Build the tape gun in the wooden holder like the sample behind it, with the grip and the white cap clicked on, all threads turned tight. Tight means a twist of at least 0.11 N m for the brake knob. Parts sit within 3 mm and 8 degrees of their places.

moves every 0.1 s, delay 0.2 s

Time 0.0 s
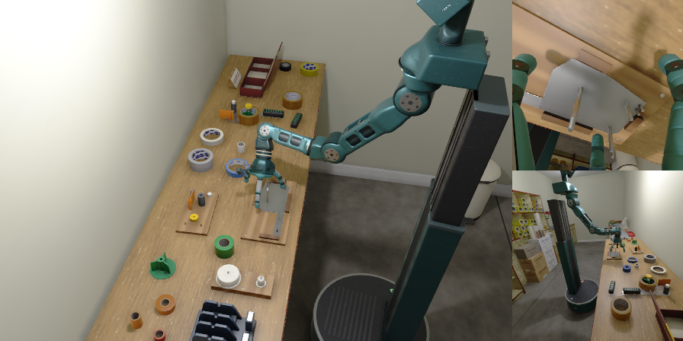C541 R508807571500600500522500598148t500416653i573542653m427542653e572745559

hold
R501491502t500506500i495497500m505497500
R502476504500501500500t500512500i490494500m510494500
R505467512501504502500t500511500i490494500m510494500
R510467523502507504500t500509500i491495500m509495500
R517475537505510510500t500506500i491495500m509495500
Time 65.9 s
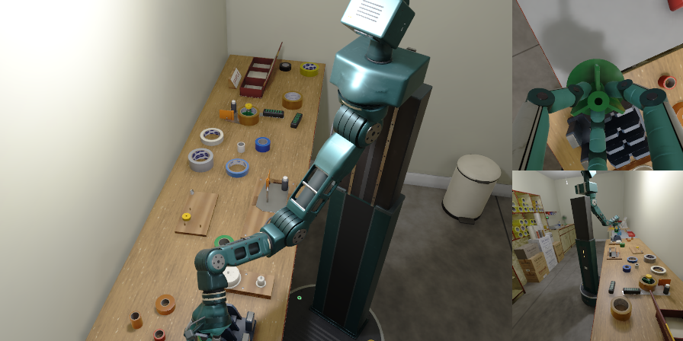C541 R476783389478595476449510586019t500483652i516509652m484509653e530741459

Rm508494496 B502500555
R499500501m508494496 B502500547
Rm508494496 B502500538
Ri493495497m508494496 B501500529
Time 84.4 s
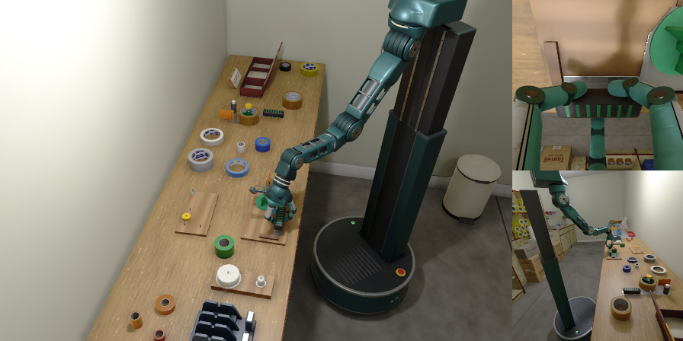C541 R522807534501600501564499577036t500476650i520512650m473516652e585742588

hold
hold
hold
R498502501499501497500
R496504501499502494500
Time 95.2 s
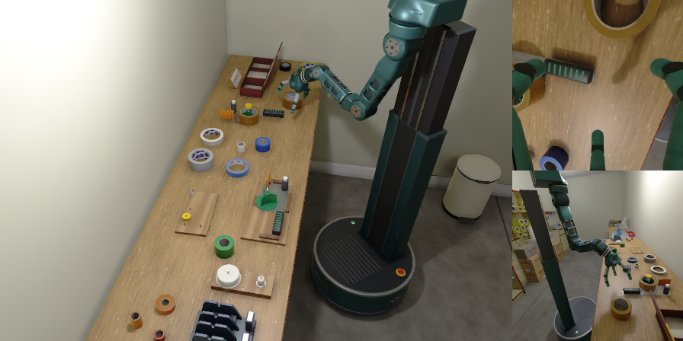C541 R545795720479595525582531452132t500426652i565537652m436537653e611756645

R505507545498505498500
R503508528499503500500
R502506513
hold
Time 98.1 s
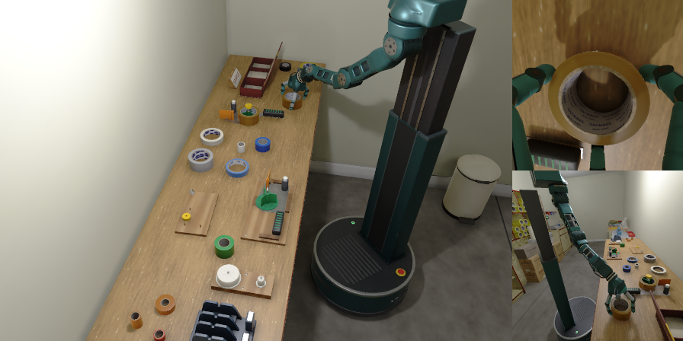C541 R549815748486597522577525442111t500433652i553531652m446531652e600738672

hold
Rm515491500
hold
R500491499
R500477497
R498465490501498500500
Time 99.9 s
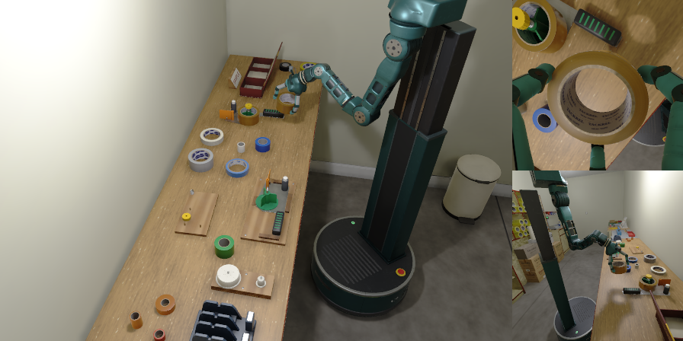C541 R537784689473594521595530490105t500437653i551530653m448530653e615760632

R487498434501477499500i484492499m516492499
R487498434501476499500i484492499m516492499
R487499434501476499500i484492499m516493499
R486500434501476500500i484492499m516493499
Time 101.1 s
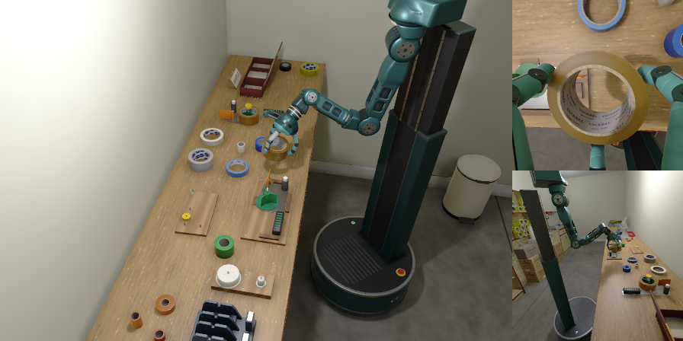C541 R522784607467594496561524576105t500437653i551530653m448530653e612760621

R485502436495479492500i483493499m516493499
R487503443496483494500i483493499m516493499
R491506457498488497500i483493499m516493499
R495506473499492499500i483493499m516493499
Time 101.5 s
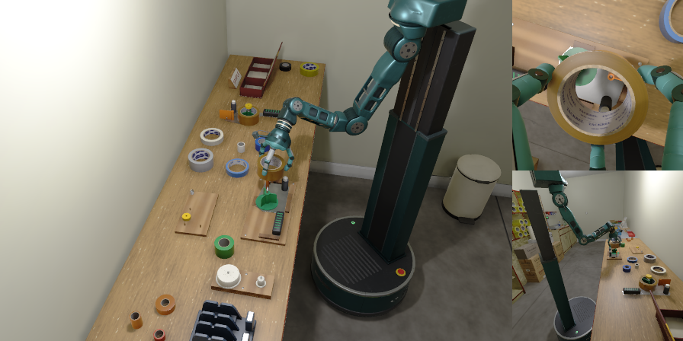C541 R516785578480597483536523590105t500437653i551530653m448530653e596755615

R498504488i483493499m516493499
R499501498i483493499m516494499
R500500501499500501500i483493499m516494499
Ri483493499m516494499
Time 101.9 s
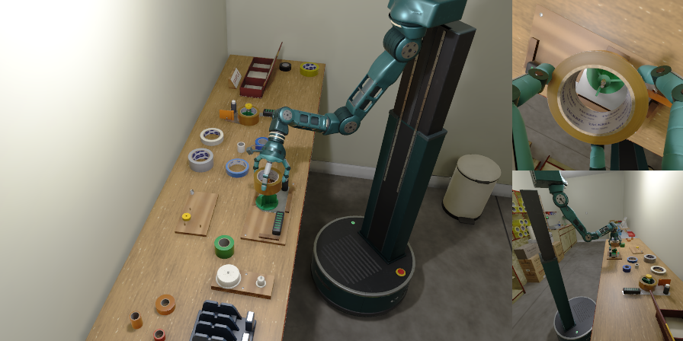C541 R514788565486597480525523594105t500437653i551530653m448530653e589751610

Ri483493499m516494499
Ri483494499m517494499
R500504500i483494499m517494499
R500515500i483494499m517494500
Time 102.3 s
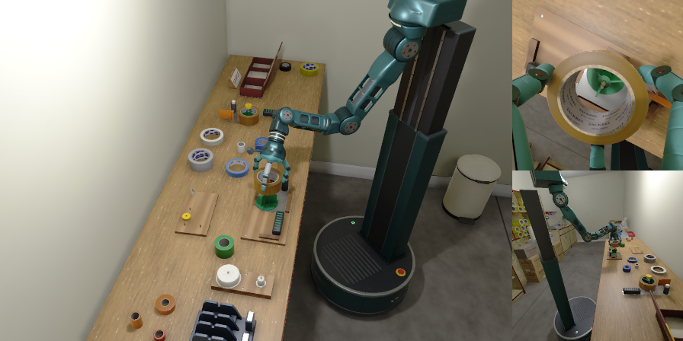C541 R514788565485597479525524594105t500437653i551530653m448530653e589751610

R500522501501500500500i483494499m517494500
R500521501i483494499m517494499
R500518500500500500500i483494499m517494499
R501518500i483494499m517494499
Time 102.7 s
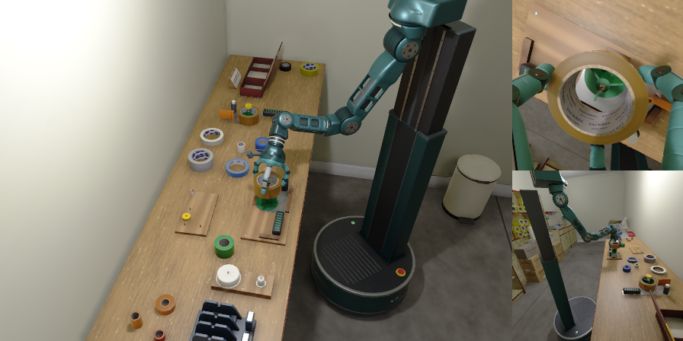C541 R514794565485597479525524594105t500437653i551530653m448530653e590752610

R501519500i483494499m517494499
R500521500i483494499m517494499
R500521500i483494499m517494499
R500516500i483494499m517494499
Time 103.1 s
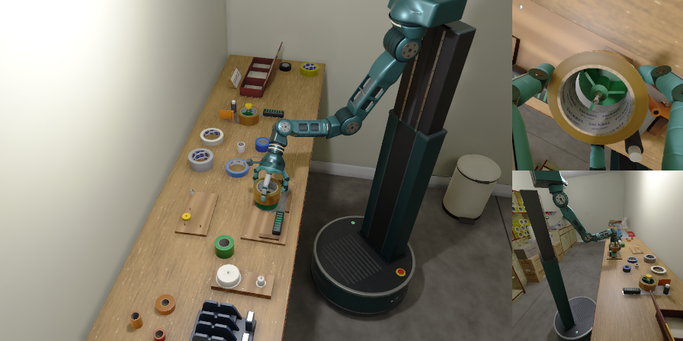C541 R514803565485597479525524594105t500437653i551530653m448530653e590752611

R500509500i483494499m517494499
R500503501i483494499m517494499
Ri483494499m517494499
Ri483494499m517494499
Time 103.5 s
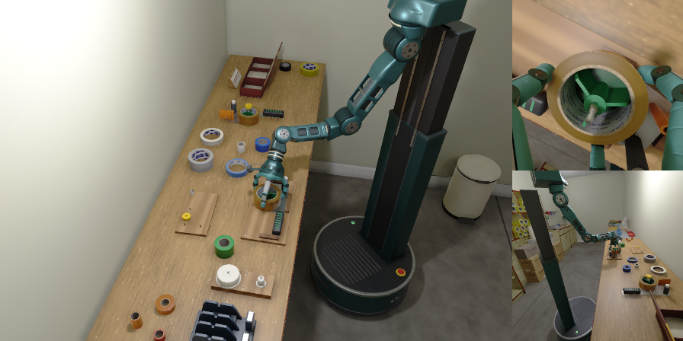C541 R513810565485597479525524594105t500437653i551530652m448530653e590752610

Rt500506501i483494499m517494500
R500501500t500504501i490496500m510497500
Rt500501500i498499500m502499500
Rt500499500i501500500m499500500
Rt500499500i501501500m499501500
R500496499t500498500i502501500m498501500
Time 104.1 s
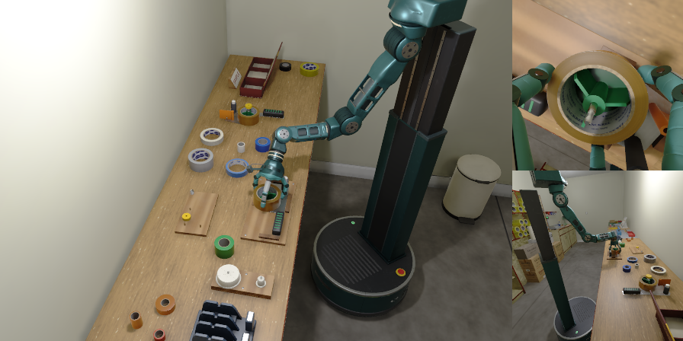C541 R513810566485597479525524594107t500436653i552530652m447531653e590752611

R500486500t500497500i502501500m498501500
R500474500t500493499i508505500m494504500
R500464501m494504500
R499462502500501500500t500497500
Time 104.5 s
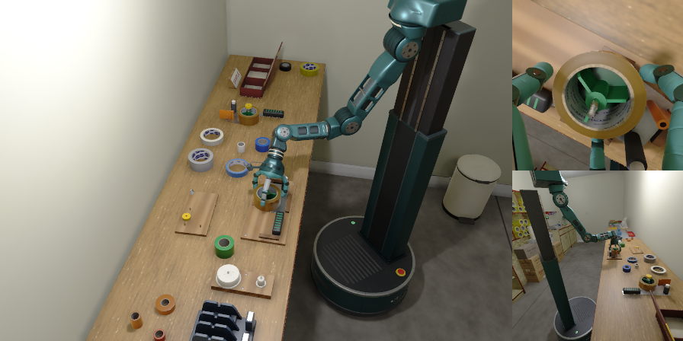C541 R513806566485597479525524594112t500433653i554531652m445532653e590752611

R496468506501502502500
R494479509503503505500
R494490510504504507500
R494497510504504508500
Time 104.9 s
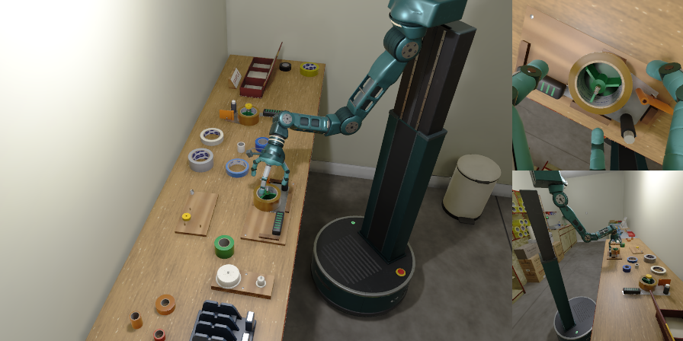C541 R512791567482597481526523594124t500429653i561535653m439535653e590752611

R493501511503504507500
R494503509502503505500
R497502505
hold
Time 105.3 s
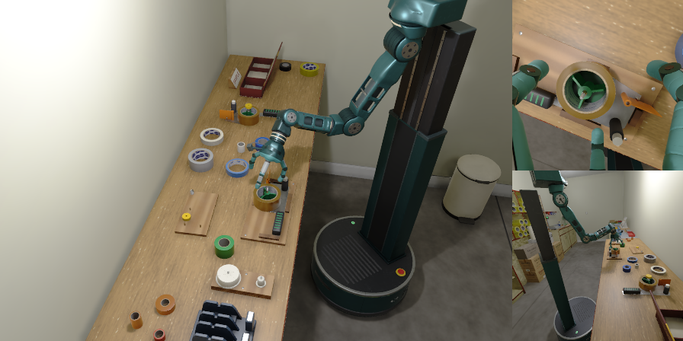C541 R509790572471595487530522593124t500429653i561535652m439535653e593753612

hold
hold
B502500499
B509500496
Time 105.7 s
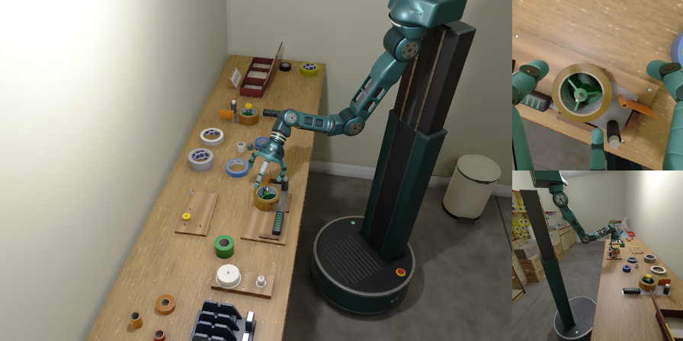C541 R509791573470595488530522593124t500429653i561535652m439535653e594754612

B521500490
R498502499 B534500484
R496504498501500500500 B545499478
R495504498 B554499474
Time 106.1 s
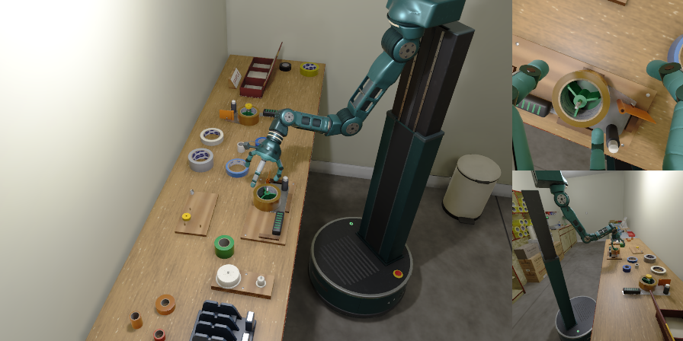C541 R504790573470594488531522592124t500429653i561535652m439535653e590754611

B560498472
B563498471
B563498472
B562499474
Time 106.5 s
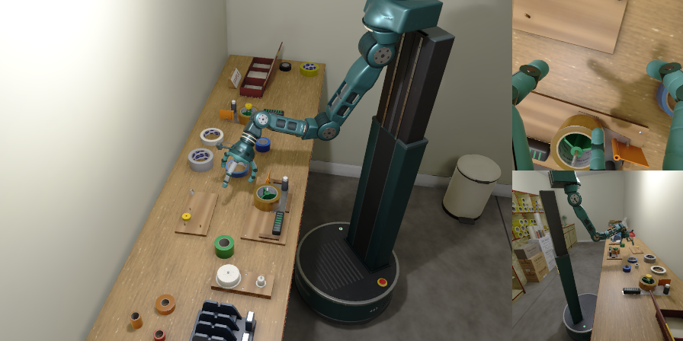C541 R477791573469595491539521590124t500429653i561535652m439535653e569754604

R500499501 B557499474
B550499476
B540499480
R503498500 B529499487
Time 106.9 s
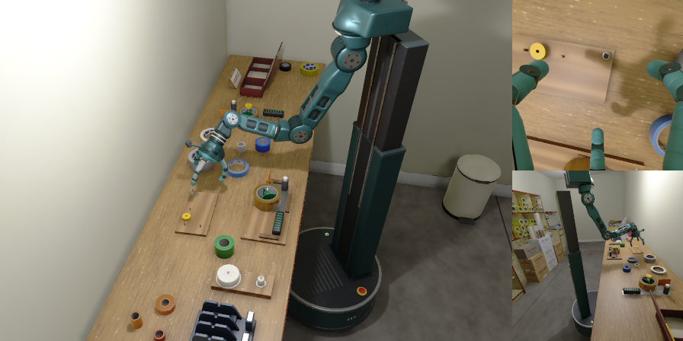C541 R449791575468595494546521586124t500429653i561535652m439535653e543754599

B517500493
hold
hold
hold
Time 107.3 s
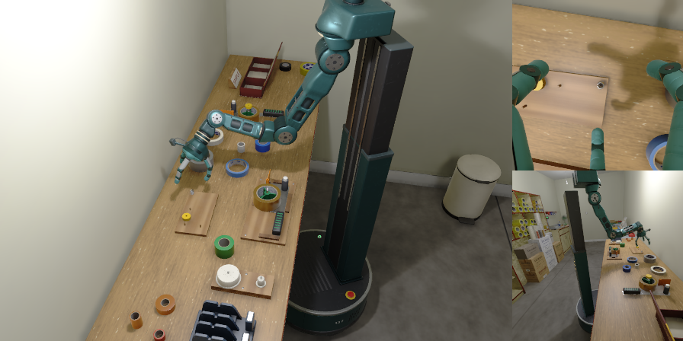C541 R437791577468595495549521585124t500429653i561535652m439535653e530754597

hold
hold
hold
hold
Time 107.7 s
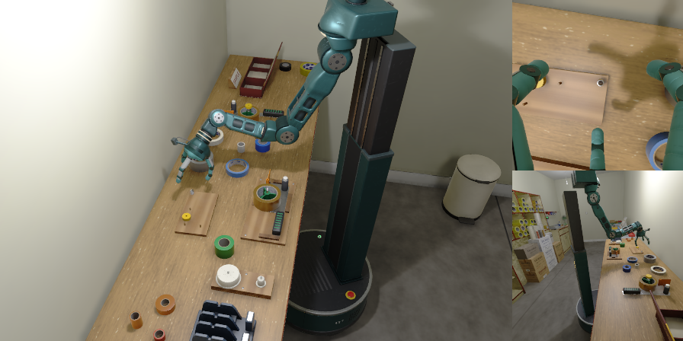C541 R439790577468595495549521585124t500429653i561535652m439535653e530754597

hold
hold
R500499501502497497500t500506500i496498500m503498500
R499500501503493494500t500511500i491495500m508495500
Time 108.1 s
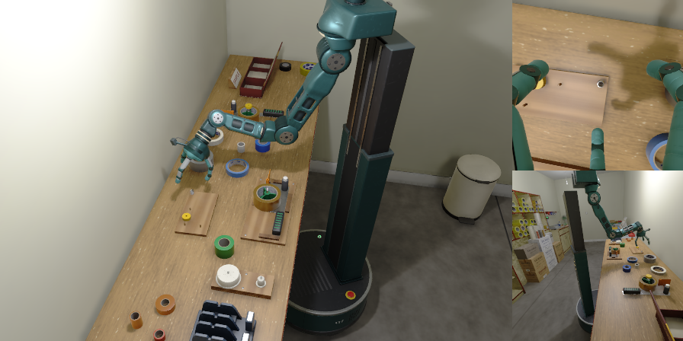C541 R438791577468595495549521585124t500429653i561535652m439535653e530754597

R497500501504492489500t500512499i490494500m510494500
R497501501504492485500i490494500m510494500
R497503500504492485500t500504500i490494500m510494500
R498508500503492486500t500503500i490494500m510494500
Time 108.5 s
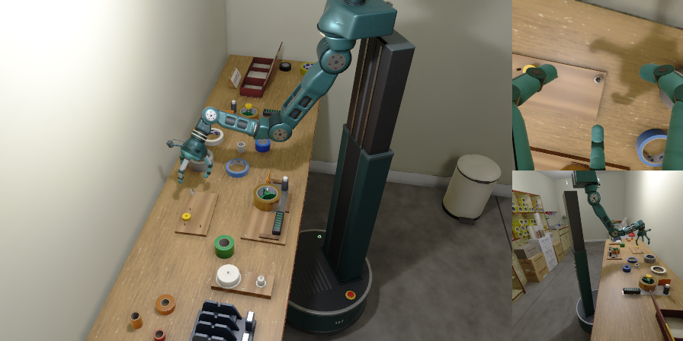C541 R438791577480598497543512590104t500440653i553530652m447531653e524751597

R500520501502492489500t500505500i490494500m510494500
R500530501502493493500t500507500i490494500m510494500
R500532501t500508500i490494500m510494500
R500527500500499500500t500510500i490494500m511494500
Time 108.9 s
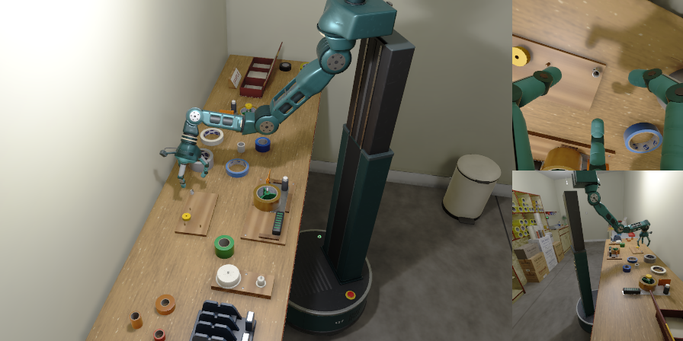C541 R438797578499600500533500595083t500445652i541524652m459524653e511742597

R500516500t500512500i490494500m511494500
Rt500512500i489494500m511494500
Rt500512500i489494500m511494500
Rt500512500i495497500m505497500
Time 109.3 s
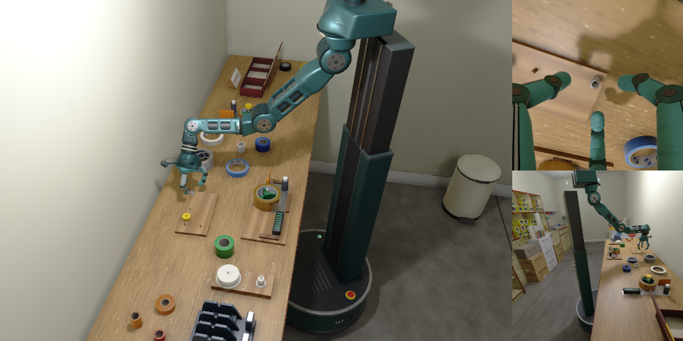C541 R438806578500600500531500595053t500460653i528516653m472516653e509740596

Rt500512500i495497500m504497500
Rt500502500i497498499m504498499
Rt500504498i491495497m509495497
R501502500t500503500i499499500m501500500
